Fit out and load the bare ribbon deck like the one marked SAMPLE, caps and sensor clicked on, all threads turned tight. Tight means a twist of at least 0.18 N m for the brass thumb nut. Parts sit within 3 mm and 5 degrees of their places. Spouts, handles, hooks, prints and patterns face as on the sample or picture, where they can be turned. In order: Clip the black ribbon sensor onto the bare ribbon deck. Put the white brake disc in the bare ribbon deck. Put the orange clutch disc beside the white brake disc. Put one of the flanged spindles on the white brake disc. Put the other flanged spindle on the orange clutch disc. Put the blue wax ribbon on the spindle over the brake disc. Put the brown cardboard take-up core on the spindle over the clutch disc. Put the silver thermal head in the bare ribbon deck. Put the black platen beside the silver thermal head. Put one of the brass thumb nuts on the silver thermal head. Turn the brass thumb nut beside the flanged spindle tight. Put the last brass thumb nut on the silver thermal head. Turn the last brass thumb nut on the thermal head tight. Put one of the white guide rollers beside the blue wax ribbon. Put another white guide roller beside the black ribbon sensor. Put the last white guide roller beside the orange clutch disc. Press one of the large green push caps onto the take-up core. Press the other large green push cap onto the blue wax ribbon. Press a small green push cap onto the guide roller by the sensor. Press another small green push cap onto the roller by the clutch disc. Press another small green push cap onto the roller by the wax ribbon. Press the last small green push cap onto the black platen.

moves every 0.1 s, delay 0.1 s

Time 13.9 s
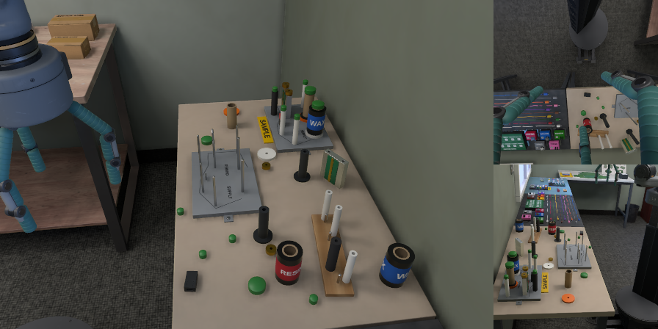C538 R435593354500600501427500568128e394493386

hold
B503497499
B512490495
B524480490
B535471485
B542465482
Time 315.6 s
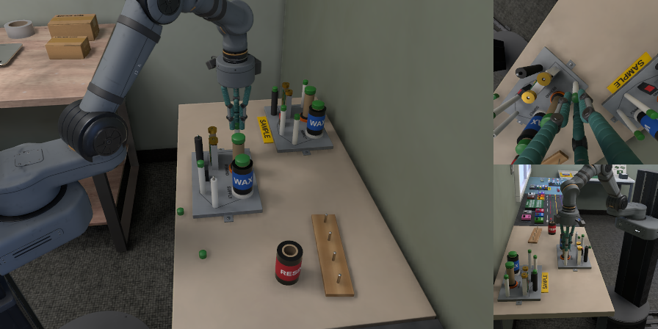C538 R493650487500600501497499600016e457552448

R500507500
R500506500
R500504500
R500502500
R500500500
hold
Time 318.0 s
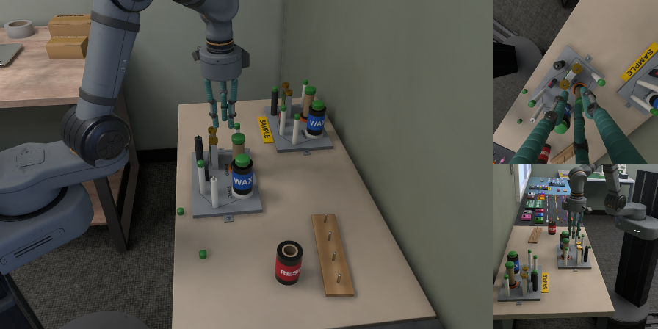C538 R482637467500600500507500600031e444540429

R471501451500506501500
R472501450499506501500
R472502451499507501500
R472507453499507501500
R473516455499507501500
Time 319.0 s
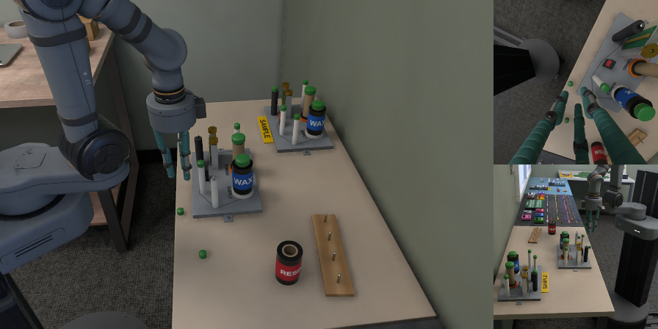C538 R460649430500600499526501597031e430535399

R495516493501502500500e514502494
R495524494501502500500e517504503
R496539495500503501500e526511517
R498542496500503501500e526516523
R499533499e518515519
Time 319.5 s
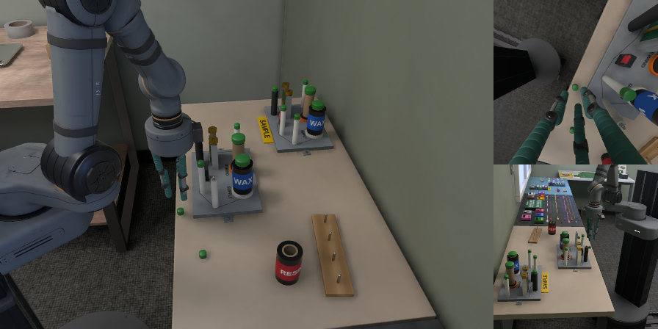C538 R458665426499600499531502595031e442540404

R499518501e509510510
R499507500e502504501
R500502500e499503496
Re499501497
hold
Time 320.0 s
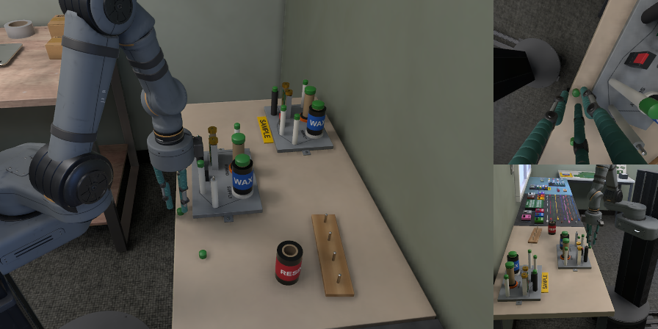C538 R458670426499600499531501595031e444543406

hold
hold
hold
R500506500
R500512500500501499492e503509505
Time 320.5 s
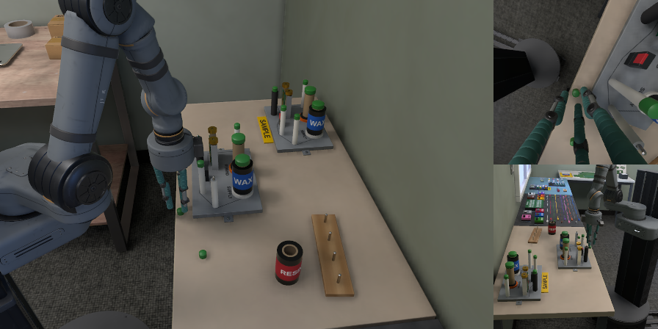C538 R458671427499600500531501595031e444543407

R500515500e503512505
R500513500
R500507500
hold
R500500500
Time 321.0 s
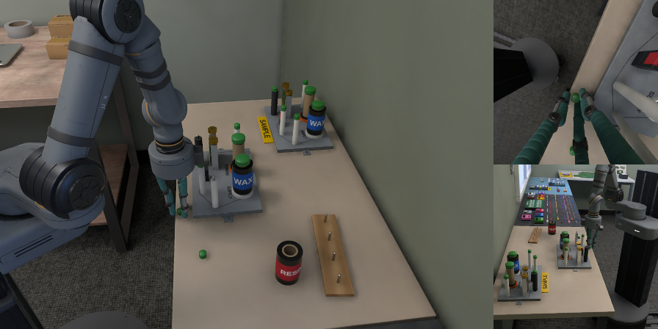C538 R458676427500600499532501595023e446547409

R500500499501500500485
hold
hold
R500501501
Re499501498
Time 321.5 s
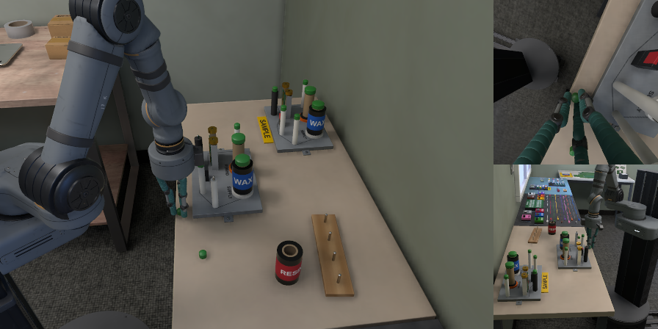C538 R458676427500600500532500595017e446547409

hold
hold
hold
R500494500
R500486500e491493486
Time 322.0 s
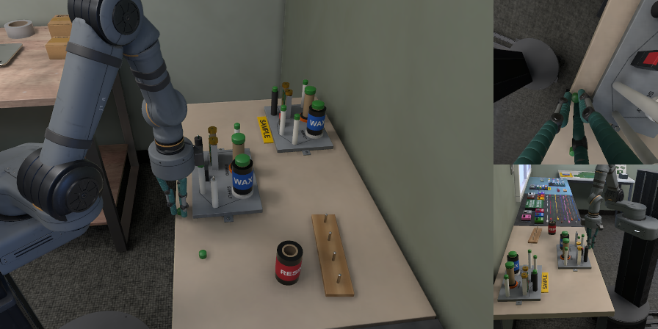C538 R458675427500600500532500595016e445547407

R502473500e487487478
R505462500e484484474
R512457502e488484476
R519458503499500501500e492488479
R527461505
